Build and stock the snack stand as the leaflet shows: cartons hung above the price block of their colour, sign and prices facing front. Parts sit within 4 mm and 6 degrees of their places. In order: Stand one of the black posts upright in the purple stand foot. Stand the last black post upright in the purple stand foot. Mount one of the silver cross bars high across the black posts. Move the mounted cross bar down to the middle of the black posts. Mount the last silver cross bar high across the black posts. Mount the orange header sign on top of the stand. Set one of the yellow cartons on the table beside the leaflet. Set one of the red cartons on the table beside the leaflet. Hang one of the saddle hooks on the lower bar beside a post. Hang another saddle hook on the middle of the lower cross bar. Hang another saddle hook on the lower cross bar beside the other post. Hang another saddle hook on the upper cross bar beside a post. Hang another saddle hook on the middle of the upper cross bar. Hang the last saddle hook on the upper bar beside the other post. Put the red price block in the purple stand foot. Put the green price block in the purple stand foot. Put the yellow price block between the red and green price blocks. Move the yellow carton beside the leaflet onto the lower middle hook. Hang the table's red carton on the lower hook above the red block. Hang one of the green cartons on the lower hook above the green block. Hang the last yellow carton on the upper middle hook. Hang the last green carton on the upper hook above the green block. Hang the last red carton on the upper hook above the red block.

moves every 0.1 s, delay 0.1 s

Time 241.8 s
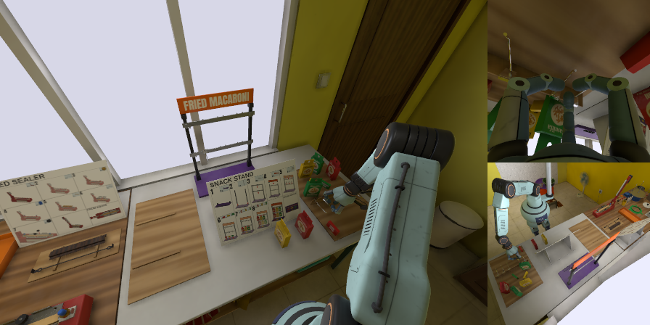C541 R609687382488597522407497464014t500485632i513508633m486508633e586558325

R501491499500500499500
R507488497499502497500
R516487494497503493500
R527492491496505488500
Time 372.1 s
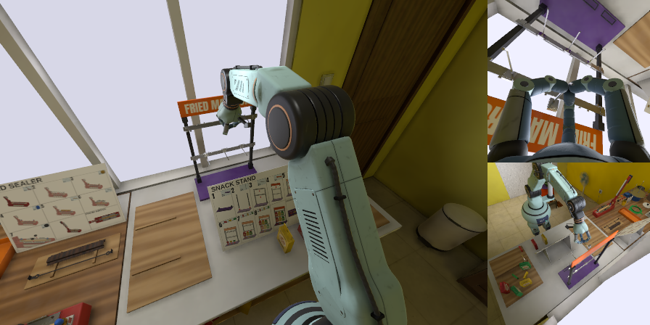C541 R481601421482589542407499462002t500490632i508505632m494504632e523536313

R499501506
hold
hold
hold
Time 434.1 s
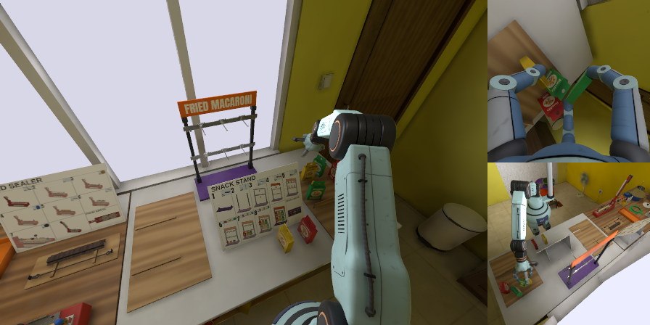C541 R586647443511581558568452555071t500451647i536519647m464520647e561555332

R475517498501529525500
R473517498500528525500
R471518497500528525500
R467518496499529525500
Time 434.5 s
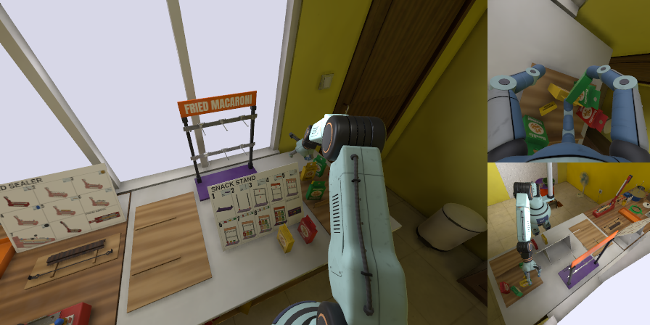C541 R576654442505582556597482517071t500451647i536519647m464520647e558557334

R463517495498528525500
R460517494497527524500
R458516493496526523500
R451517492494526524500
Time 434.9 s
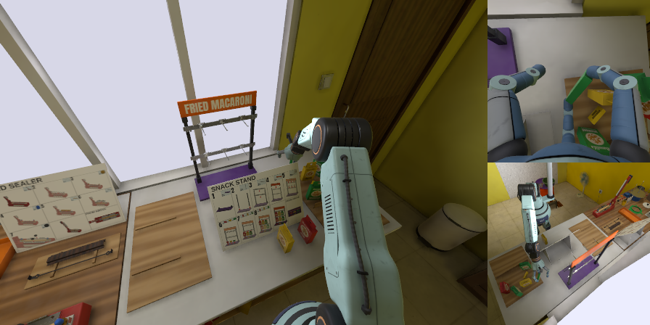C541 R560662440498584554595518475071t500451647i536519647m464520647e553559335

R445516490492526525500
R439515487491526524500
R434515485490525523500
R433516484489522520500
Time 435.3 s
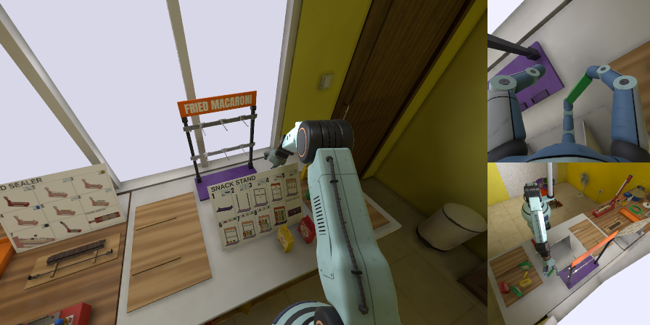C541 R537669435488587547566543439071t500451647i536519647m464520647e544561337

R435518485489518518500
R449523491491513513500
R468525498494507507500
R484520502
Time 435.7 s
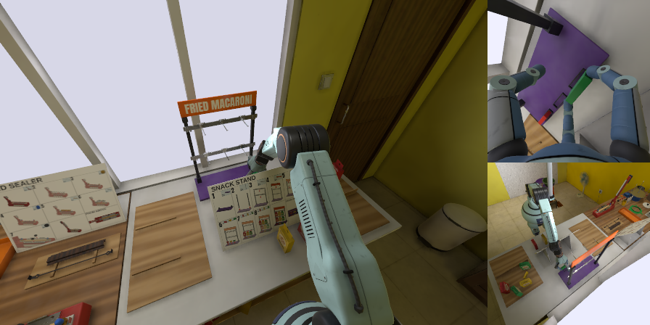C541 R510677429477589539535545418071t500451647i536519647m464520647e533566338

R494512503
R499506502500500501500
hold
hold
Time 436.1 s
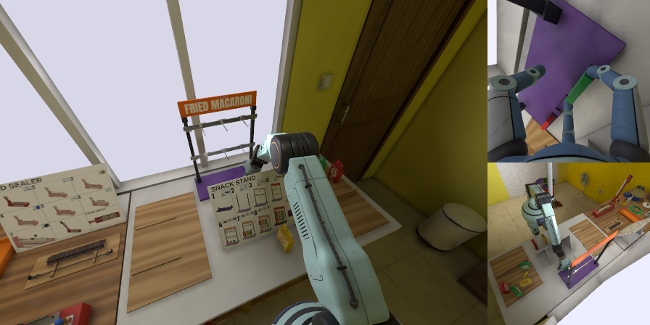C541 R506683430476590537532543416071t500451647i536519647m464520647e531572340

hold
hold
R500504500500501500500
R500509499499503500500
R500510499
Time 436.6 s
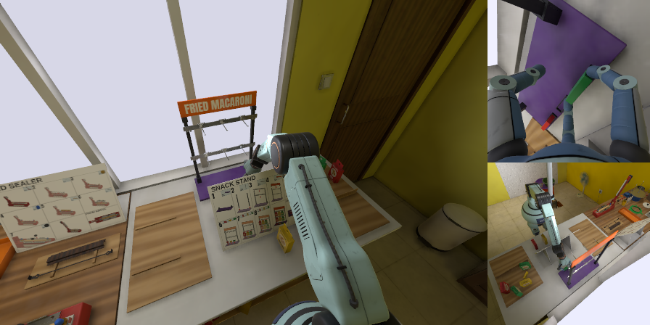C541 R506684430476590537531543415071t500451647i536519647m464520647e531573340

R501507500
R502504500
R503502499
R503501499500500499500
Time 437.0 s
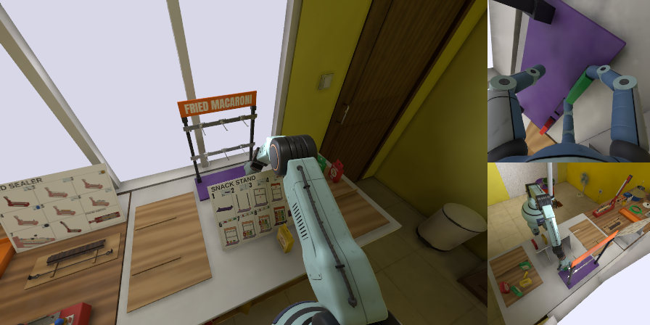C541 R506687430476590537529543414071t500451647i536519647m463520647e531575341

hold
R500501500500500498500
R499502500501500497500
R498503500501501496500
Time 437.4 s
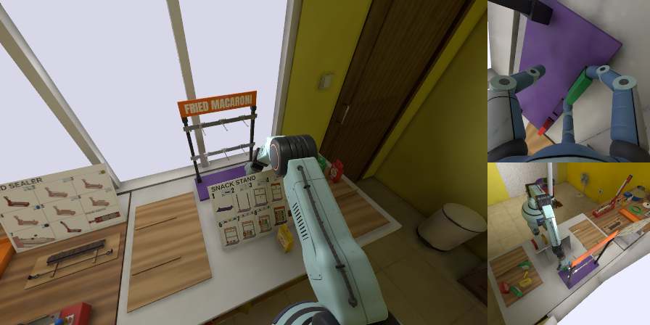C541 R507688429478590537530542414071t500451647i535519647m463520647e531574341

R497503500501501496500
hold
R498501500501500499500
hold
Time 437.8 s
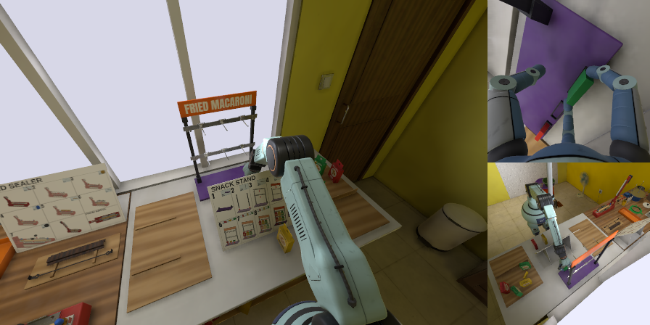C541 R506688429483591538531542415071t500451647i536519647m463520647e529575341

hold
hold
R500499501
R500497501499500500500
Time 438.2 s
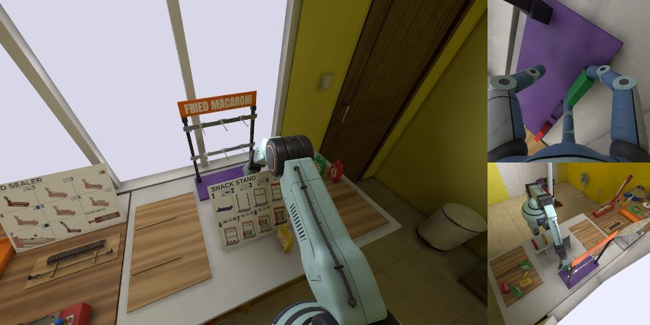C541 R506688429483591539531542415070t500451647i535519647m464520647e528575341

R500496501496500501500
R500496500493499502500
R500498500492499502500
R500500500492499501500
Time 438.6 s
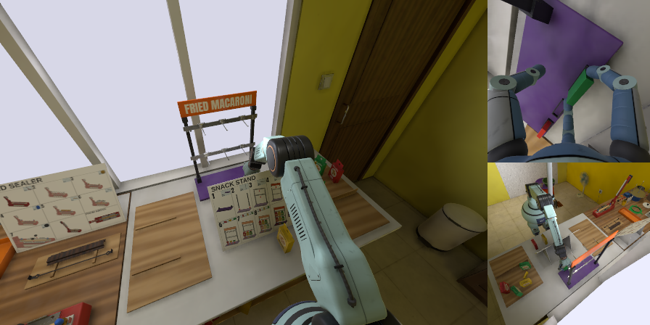C541 R506687429482592534531538413071t500451647i536519647m463520647e529575341

hold
R500500501498500500500
R500500500
hold
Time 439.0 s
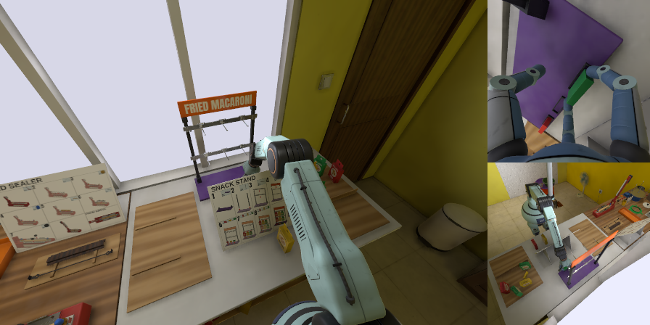C541 R505687429480594526532532411071t500451647i536519647m463520647e530579342

hold
hold
R500500500503499501500
R501501500505499502500
R501502499504499501500
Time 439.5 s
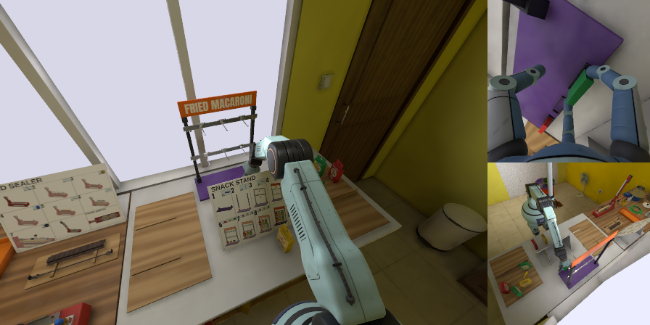C541 R505687429480594528532533411071t500451647i536519647m463520647e530578342

R501502500
R501501500
R502501499
R501501500498500499500
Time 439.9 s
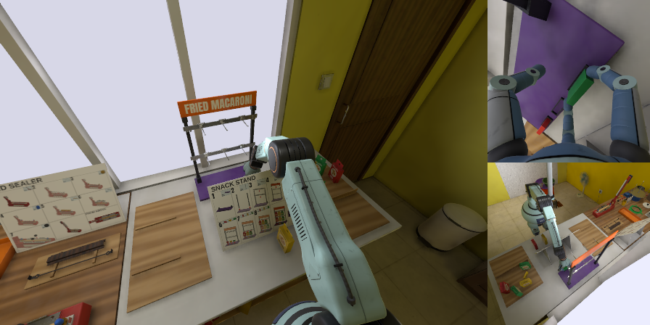C541 R506688429479593531532536413071t500451647i536519647m464520647e530577342

R500501501497500497500
R498502501496501496500
R498503501495501495500
R498503502495501494500
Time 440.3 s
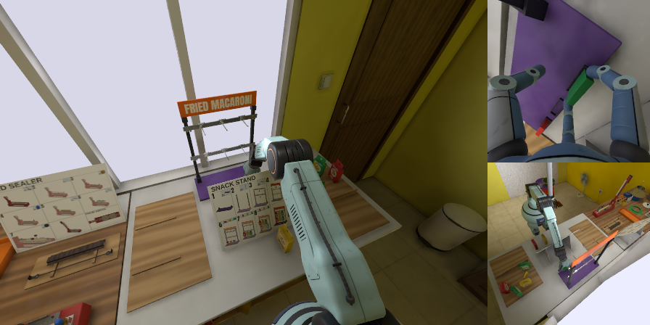C541 R506688429482595527533532411071t500451647i536519647m463520647e529579342

R497503502497501494500
hold
hold
hold
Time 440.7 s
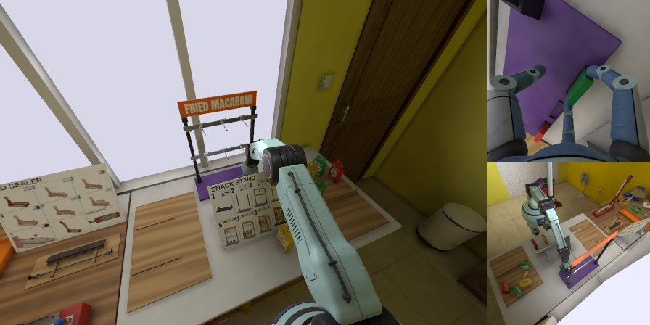C541 R505690430489597523534525409071t500451647i536519647m463520647e527584343

hold
hold
Ri497500500m503500500
Ri499500500m500500501
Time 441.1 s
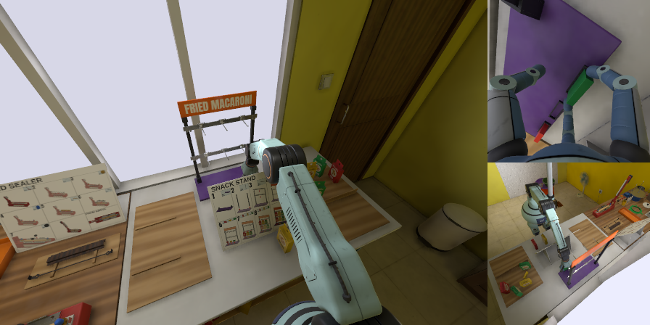C541 R505690430489597523534525409071t500451647i536519647m463520647e527584343

Rt500498500i502501500m498501500
Rt500499500
Rt500502500
Ri501501500
R500500501i505504500m497503500
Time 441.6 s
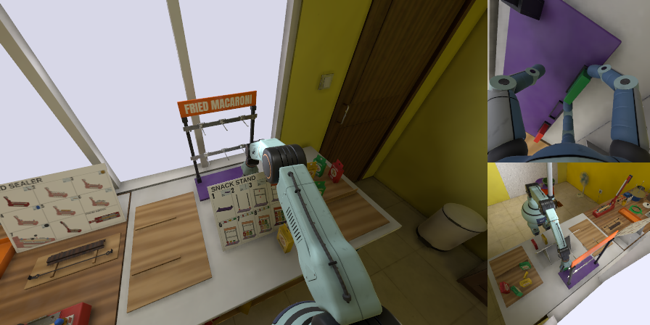C541 R505690430489597523534525409073t500452647i538520647m461520647e527584343

R500500502i504504499
Ri502503499m498502499
R499500501
R499497500
